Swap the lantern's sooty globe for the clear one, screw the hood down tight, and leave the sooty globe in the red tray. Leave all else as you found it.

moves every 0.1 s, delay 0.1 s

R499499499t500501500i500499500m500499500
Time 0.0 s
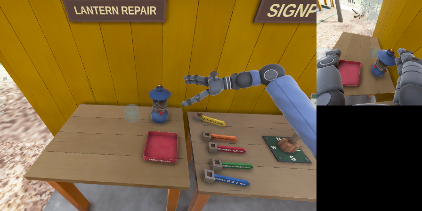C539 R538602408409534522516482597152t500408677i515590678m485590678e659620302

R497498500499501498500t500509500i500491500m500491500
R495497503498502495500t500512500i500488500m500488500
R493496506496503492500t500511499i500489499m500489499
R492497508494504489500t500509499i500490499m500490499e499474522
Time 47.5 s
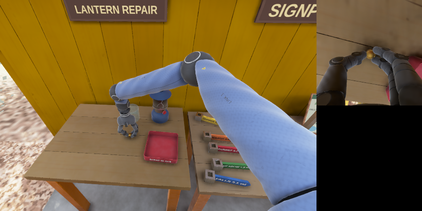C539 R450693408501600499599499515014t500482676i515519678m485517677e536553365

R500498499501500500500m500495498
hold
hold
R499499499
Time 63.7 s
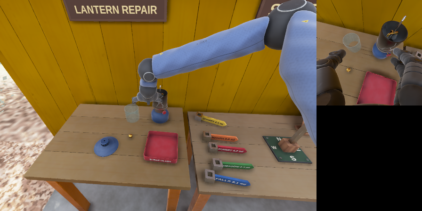C539 R485632425490575566599500515132t500422677i515576678m485576678e590519359

R539493520505500501500e540502488
R533494516504500501500e534502489
R526494513503500500500
R518496509502500500500
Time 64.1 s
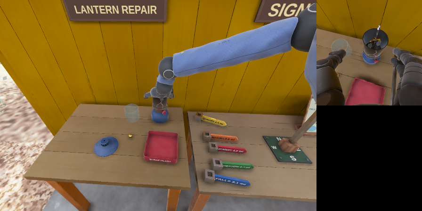C539 R501629434489570570599500516132t500422677i515576678m485576678e606518354

R512497506
R505497502501500500500
R501498500
hold
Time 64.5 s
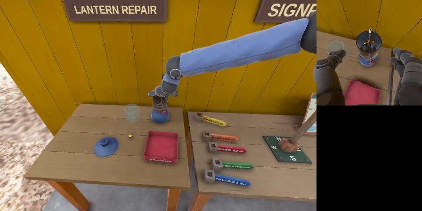C539 R506629437489569571599500516132t500422677i515576678m485576678e612519352

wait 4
R498498498
R497498498
hold
hold
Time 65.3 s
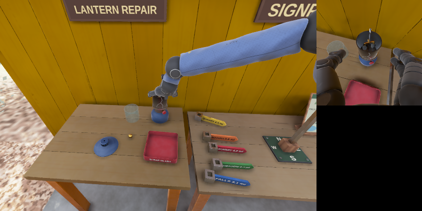C539 R506628436489569571599500516132t500422677i515576678m485576678e612519352

hold
R498506507t500505500i500494500m500496500
R497515516
R496523523m500496500
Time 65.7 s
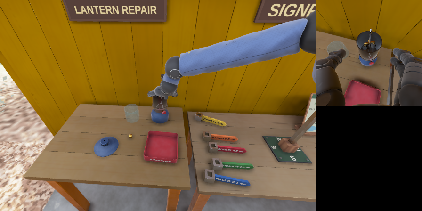C539 R505629438489569571599500516130t500423677i515575678m485575678e611520353

R495526526t500499500i500499500m500500499
R495526527500500501500t500504501i500495501m500496501
R495524524t500501500i500500501m500499500
R496518519t500505501i500495501m500494501
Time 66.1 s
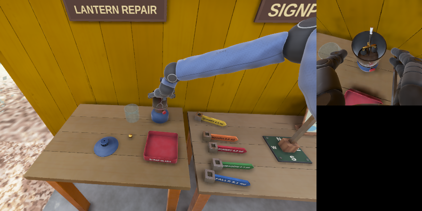C539 R504640449489570571599500515122t500426677i515570678m485572678e607529356

R497513513t500500499i500502499m500500499
R498506506i500502499
hold
Ri500501500m500501500
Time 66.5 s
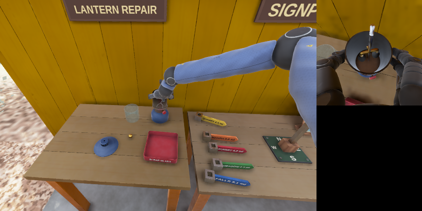C539 R503647455489569571599500515118t500429677i515569678m485569678e605534358

hold
hold
Rt500509500i500491500m500490500
Rt500513500i500488500m500487500
Ri500488500m500487500
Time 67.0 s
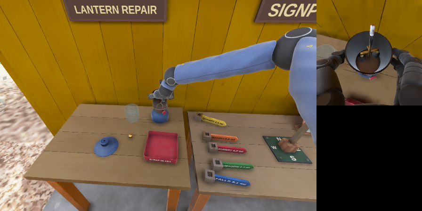C539 R503647455489569571599501515116t500430676i515569678m485569678e605534358

Rt500498500i500495500m500494500
Ri500498500m500497500
Rt500503501i500495501m500494501
Rt500511501i500491500m500490500
